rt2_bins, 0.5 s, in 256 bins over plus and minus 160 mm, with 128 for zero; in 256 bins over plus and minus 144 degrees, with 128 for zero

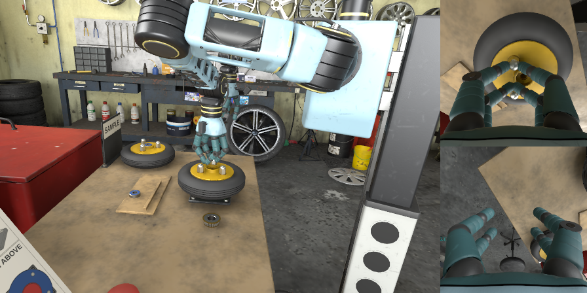R 445 -166 171, 0 0 -100, 3 100 0, 58, tips 18 -37 131, 19 37 131, -19 37 131, -19 -37 131. L 368 91 105, -1 0 -100, -99 15 0, 9, tips 18 13 130, 19 -13 130, -19 -5 127, -19 5 127. Base. Camera -8 779 426, 42 -84 -34, -89 -46 5

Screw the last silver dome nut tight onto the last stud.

0 128 128 128 128 128 128 122 128 128 128 128 128 128 128 128 128 128 128 128 137 119 128 128 128 85 255 128 130 130 129 125 131 128 126 130 128 130 130 128 128 128
